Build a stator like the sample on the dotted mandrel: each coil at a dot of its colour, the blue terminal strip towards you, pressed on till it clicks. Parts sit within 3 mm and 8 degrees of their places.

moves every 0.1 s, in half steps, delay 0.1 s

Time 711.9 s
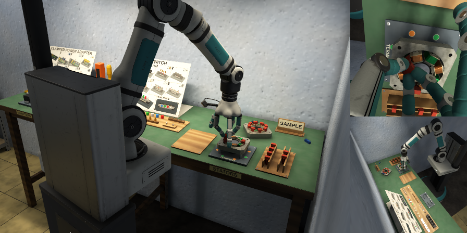C524 R554638517499600499596502528008t500487645i589471645m507510645r493509645l411471646e490510471

R499524498500500500500t500515491m496489494r504489494
R499514498t500505497m499496498r501496498
Rt500499500m501500500r499500500
hold
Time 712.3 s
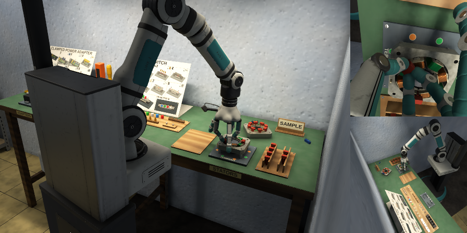C524 R554642517498600499596502528009t500486646i589471645m507510645r493510645l411471646e493512473

Rm501501500r499501500
Rt500500499
Rt500499500i502500499m502502500r498502500l498499499
Rt500498499
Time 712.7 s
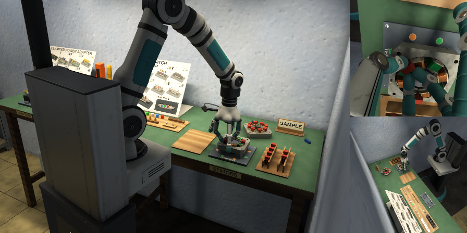C524 R554642517498600499596502528012t500485646i589471645m508511646r492511646l411471646e493512473

hold
Rt500499500i505498498m501501500r499501500l495499498
Rt500499501i513495493m501502501r499502501l487496492
Rt500499501i515495490l487496492
Ri514495490m501502501r499502501l487496491
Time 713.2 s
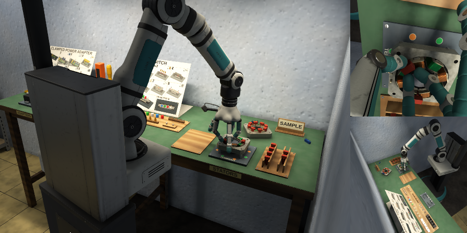C524 R554642517498600499596502528017t500483646i598468640m510513646r490513646l403469641e493512473

Ri509497493l489496492
hold
hold
Ri501500499m501502501r499502501
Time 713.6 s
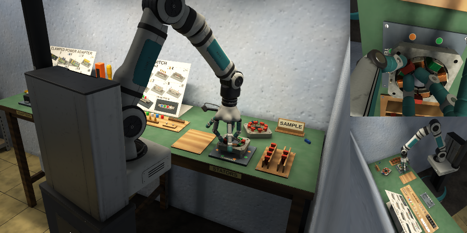C524 R554642517498600499596502528018t500482646i609464632m510514646r490514646l391464633e493512473

Rm502502501
R499500498
hold
Rr498502501
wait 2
R499484498
R501468497t500499500m502502501r498502501
R506466494500496500500i501499499m500501500r500501500l499500499
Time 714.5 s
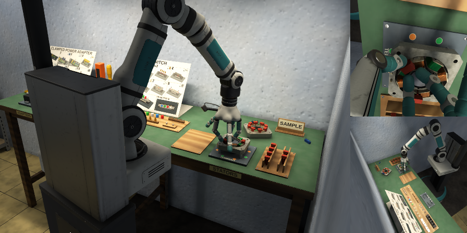C524 R554641517498600499596502528021t500482646i610464631m511515647r489515647l390464631e492511473

R516478490502490499500i502499498r501500500
R540490482505476502500m499499499l498500498
R567500472508462504500m500499500
R589504464510454505500i501500499
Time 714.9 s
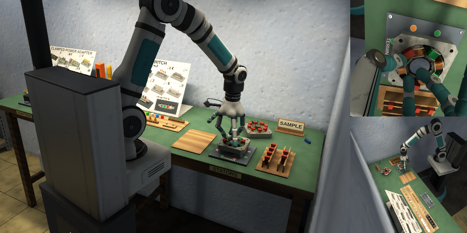C524 R558636515498600500593502537022t500481646i611464630m511516647r489516647l389464631e492511471

R597504462512448504500l499499499
R599504461513446506500
R595506462511446507500
R589506464508450506500
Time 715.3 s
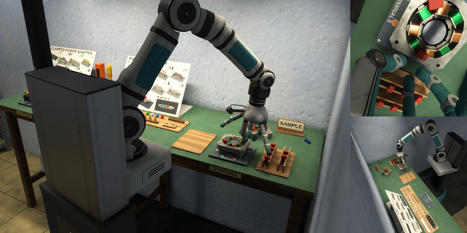C524 R580637507490599508570501572022t500481646i612464629m511515647r489516647l387463629e510520470

R578508468506456506500
R552516478504470505500
R526522489503486501500
R509514495
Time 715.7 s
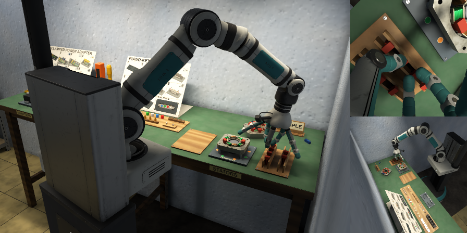C524 R594640502484598509548500588022t500481646i612464629m511515647r489516647l387463629e520527470

hold
hold
R496498501500498500500
R498498501
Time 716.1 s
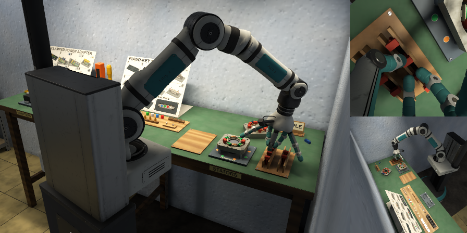C524 R595642501484598509547500588022t500481646i612464629m511515647r489516647l387463629e522529470

hold
R497502499
R498514501499502498500
R498526501499504498500
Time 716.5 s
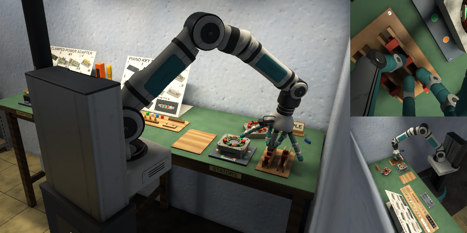C524 R595642502484598509546500589022t500481646i612464629m511515647r489516647l387463629e522529470

R498528501
R500522500
R499512498
R495506498
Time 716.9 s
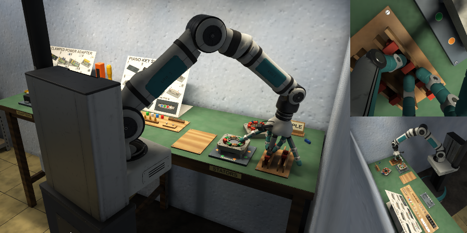C524 R596647502485598509548500588021t500481646i612464629m511515647r490515646l387463629e523531470

Rr497501501
Rt500503500m497497500r500498501
Rt500504500m497496500r501497501
Rt500504500m496496500
